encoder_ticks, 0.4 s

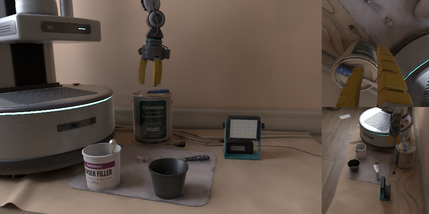R joints -53 69 98 17 49, 302 317 274, -5 -7 -100, 7 -100 6, 57. Torso joints 85. Camera 1031 -414 402, -66 72 -21, 73 68 -1
1449,2838,3165,2244,2602,57,85

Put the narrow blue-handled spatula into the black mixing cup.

1357,2849,3107,2253,2449,56,85
